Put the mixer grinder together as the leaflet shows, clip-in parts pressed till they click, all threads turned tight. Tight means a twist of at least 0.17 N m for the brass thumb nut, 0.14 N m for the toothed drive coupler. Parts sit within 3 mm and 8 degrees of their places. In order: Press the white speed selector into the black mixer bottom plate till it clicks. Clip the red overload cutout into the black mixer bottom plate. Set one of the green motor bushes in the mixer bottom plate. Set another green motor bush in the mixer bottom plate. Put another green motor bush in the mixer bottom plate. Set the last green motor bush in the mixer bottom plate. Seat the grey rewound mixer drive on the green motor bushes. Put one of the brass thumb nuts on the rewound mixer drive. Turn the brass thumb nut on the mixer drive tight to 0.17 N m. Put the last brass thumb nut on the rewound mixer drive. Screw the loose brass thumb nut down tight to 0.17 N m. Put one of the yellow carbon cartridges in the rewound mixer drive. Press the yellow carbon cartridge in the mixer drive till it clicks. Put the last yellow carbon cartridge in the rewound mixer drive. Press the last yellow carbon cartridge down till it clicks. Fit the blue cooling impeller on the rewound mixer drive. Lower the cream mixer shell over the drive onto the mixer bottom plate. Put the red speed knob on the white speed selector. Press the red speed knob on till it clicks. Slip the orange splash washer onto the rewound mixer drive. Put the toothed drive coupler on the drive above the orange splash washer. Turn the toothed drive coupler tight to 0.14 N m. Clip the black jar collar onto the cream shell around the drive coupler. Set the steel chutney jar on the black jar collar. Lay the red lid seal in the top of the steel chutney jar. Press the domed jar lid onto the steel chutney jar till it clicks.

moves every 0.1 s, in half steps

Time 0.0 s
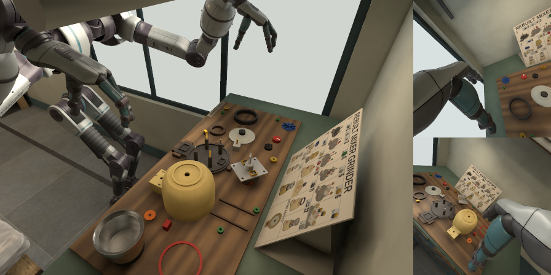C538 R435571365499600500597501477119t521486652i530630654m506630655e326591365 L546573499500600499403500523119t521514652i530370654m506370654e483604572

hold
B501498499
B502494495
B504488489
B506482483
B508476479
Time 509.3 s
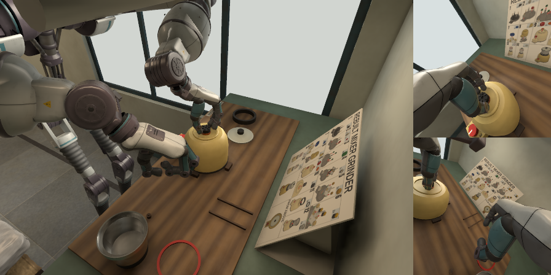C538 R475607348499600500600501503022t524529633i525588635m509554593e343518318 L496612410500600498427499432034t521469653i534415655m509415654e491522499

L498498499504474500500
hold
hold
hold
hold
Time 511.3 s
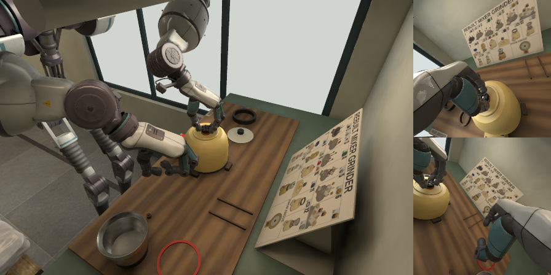C538 R475606349500600500600500503022t524529633i525588635m509554593e343518318 L496612410500600501401500513023t523466653i534422654m509421654e492512517

L502504501498620503500e503494618
L501502503496612503500
L501502503496598503500t498488497m500503499e495492571
L502504501498586503500
L502504501499574502500e498498533
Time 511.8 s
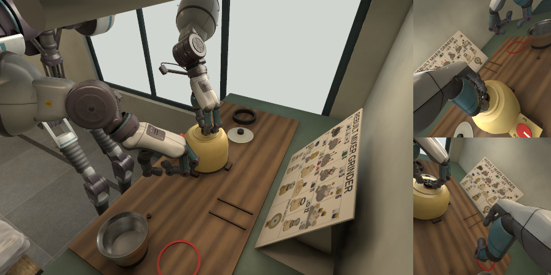C538 R475607349499600500600501503022t524529633i525588635m509554593e343518318 L496612410501600502450499586023t522465653i534422655m509421654e491509536

L502502501499564502500e501514523
L503504499498554503500e505536524
L503502499498548503500
L503504499499544502500
L503504499499546502500
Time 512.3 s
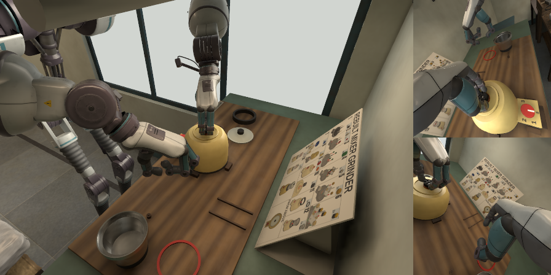C538 R475607349499600500600501503022t524529633i525588635m509554593e343518319 L496612410501600501491499600023t522465653i534422655m509420654e492514541

L503504499501552503500
L503504499501558503500
L501504498499566502500
L501504498499574502500e508568470
L501504498502586501500
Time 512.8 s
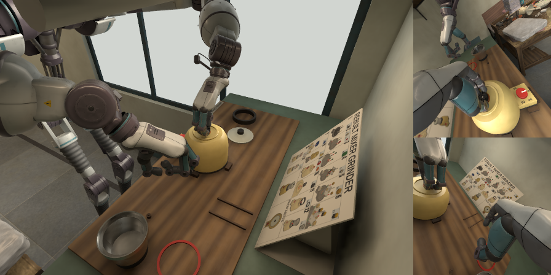C538 R475607349499600500600501503022t524529633i525588635m509554593e343518319 L496612410501600500545500590023t522465653i534422655m509420654e494531540

L499504497502590501500e505548425
L499504497501564503500
hold
L498502499502506501500
hold
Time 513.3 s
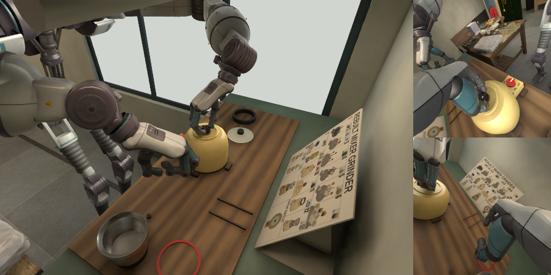C538 R475607349499600500600501503022t524529633i525588635m509554593e343518319 L496612410500600500578500563023t522465653i534422655m509421654e495538530

hold
Lt499495499i500502499m500502499
Lt501500500i500499500m500501500
Lt500501500m500499500
Li500499500
Li500499500m500498500
Lt500501500i500498500m500498500
Lt500502500i500497500m500497500
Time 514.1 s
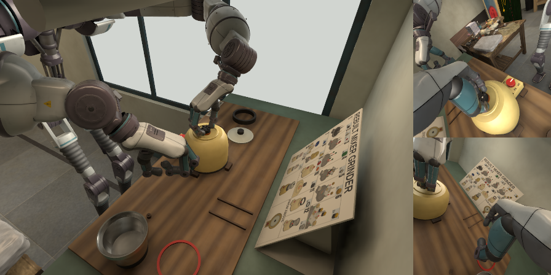C538 R475607349499600500600501503022t524529633i525588635m509554593e343518319 L496612410500600500578500562028t522468653i534420654m509419654e495538530

Lt500502500
hold
Li500498500
L500500500500480500500t500499500i500498500
L502500501501442498500i500498500m500499500e499472552
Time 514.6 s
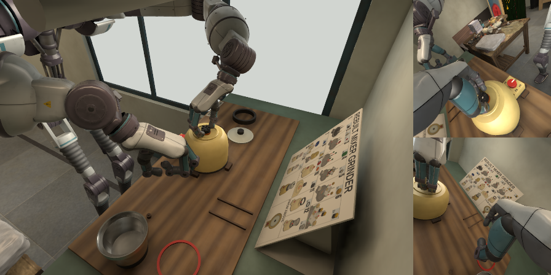C538 R475607348499600500600501503022t524529633i525588635m509554593e343518319 L496613410500600501572499569033t522469653i534416654m509416654e495537530

L503498502499416497500t500499500
L501494503497414498500e494438561
L499496502497422498500m500500501
L500498500498430499500
L499500497498440499500e491424504
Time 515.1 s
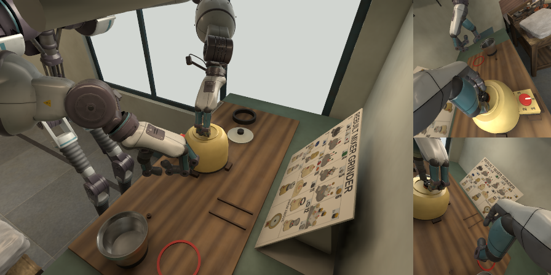C538 R475607349499600500600501503022t524529633i525588635m509554593e343518319 L496612410500600501513499599033t522469653i534416654m509416655e493523542

L499500497498448499500
L500498500498452499500e491446491
L499500502500452500500e496484503
L499500502500450500500
L501502503500446500500
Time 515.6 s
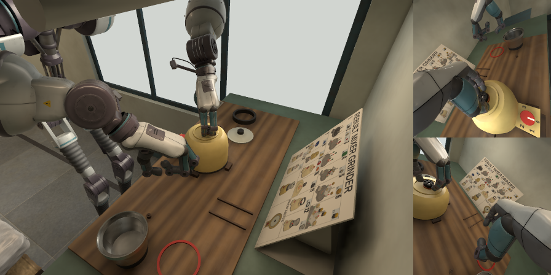C538 R475607349499600500600501503022t524529633i525588635m509554593e343518319 L496612410500600501470499595033t522469653i534416654m509416655e492513541

L503500499499436497500
L501500498499426497500
L499500497499414497500e507520458
L500498500501400498500
L498498499501390498500e504504406
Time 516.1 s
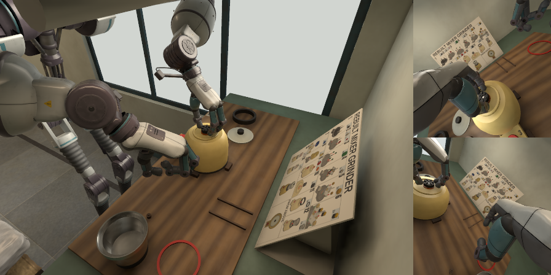C538 R475607349499600500600501503022t524529633i525588635m509554593e343518318 L496612410499600499414500551033t522469653i534416654m509416655e493518534

L498500499501382498500
L498502499504378497500e495510374
L500504500505374498500e488506365
L500500500505374498500e483510374
L497500501504374500500e480514388
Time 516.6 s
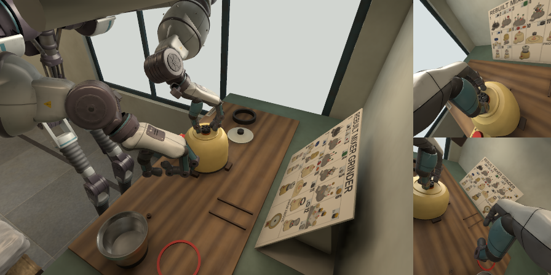C538 R475607349499600500600501503022t524529633i525588635m509554593e343518318 L496612410500600498413499450033t521469653i534415654m509416655e492521507

L496500500504402500500e479500410
L498498499504448500500
L497500501504484500500
hold
hold
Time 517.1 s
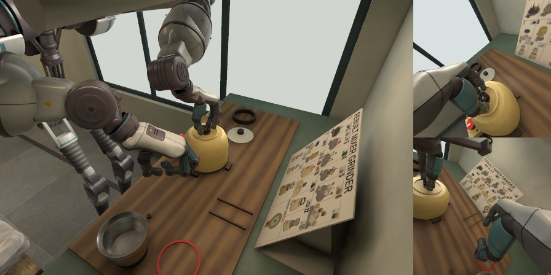C538 R475607349499600500600501503022t524529633i525588635m509554593e343518318 L496612410500600500435500424033t521469653i534415654m509416655e490521495

hold
L500500500
hold
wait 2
Lt500496500i500503500m500504500
Lt500495500i500504500m500506500
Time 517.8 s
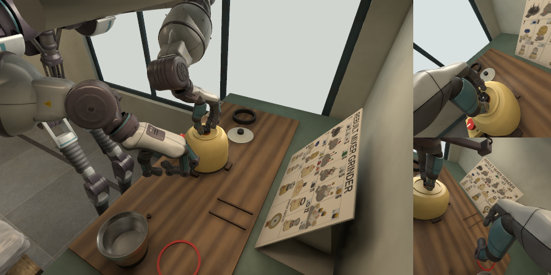C538 R475607349499600500600501503022t524529633i525588635m509554593e343518318 L496612410500600500435500424030t521468653i534417654m509418655e490521495

Lt500499500i500504500m500506500
Li500505500m500506500
Li500504500m500501499
Li500505500m500500499
L500500500t500498500i499500500m500502499
Lt500494499i499501499m500505499
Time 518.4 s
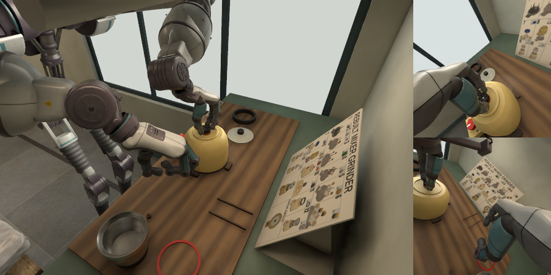C538 R475607349499600500600501503022t524529633i525588635m509554593e343518318 L496612410500600500435500424026t521468654i534422655m509422655e490521495

Lt501490498i499502499m500506499
Li500503499
L500500500500526500500i500504499
L500502500500572500500m499505498e507470545
L502502501499608502500e511458575
L501502503499622502500t500490498m499506498
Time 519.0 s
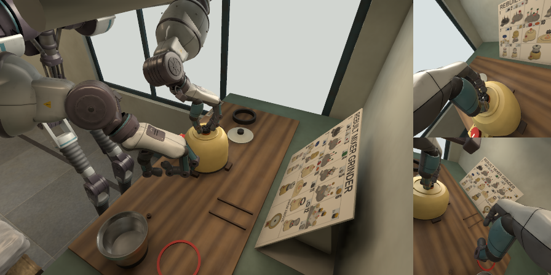C538 R475607349500600500600500503022t524529633i525588635m509554593e343518318 L496612410500600501410500457024t522467653i534422654m509423655e491516503

L499502502499626502500t500489498i499504499m500506498e514474615
L500502500499626502500i499505499e510482622
L499502502498622503500t500489497e504486624
L499502502496618503500e500494615
L499502502496608503500
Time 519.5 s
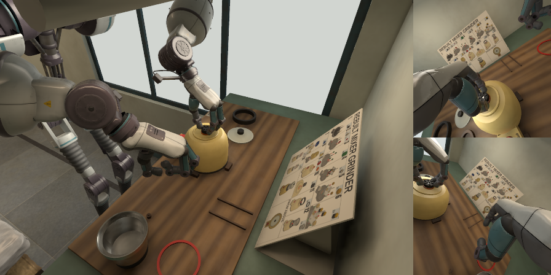C538 R475607349500600500600500503022t524529633i525588635m509554593e343518319 L496612410501600502418500558023t522466653i534422655m509423655e492511530

L499504502498594503500e495488562
L499504502498580503500
L499502502498568503500e498502529
L501502503498558503500e502524524
L502502501498550503500e506542522
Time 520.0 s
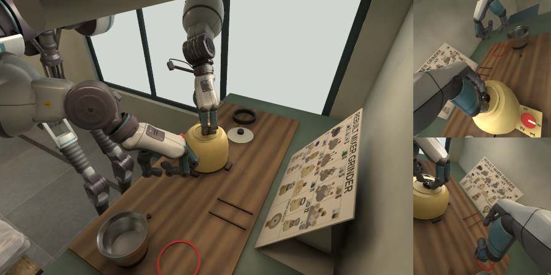C538 R475607348500600500600500503022t524529633i525588635m509554593e343518318 L496612410501600501473500596023t522466653i534422655m509423655e491510540

L500504500500546504500
L499502502501544503500
L499504502501546503500
L499504502501552503500
L499504502501560503500
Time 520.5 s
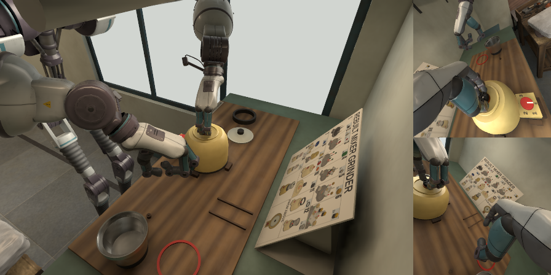C538 R475607348499600500600501503022t524529633i525588635m509554593e343518318 L496612410501600500515500599023t522466653i534422655m509423655e493521542

L499504502501568503500
L499504502502576501500t499490498e508564461
L499504502503588502500
L500502500503584502500e503538429
L500502500503552504500
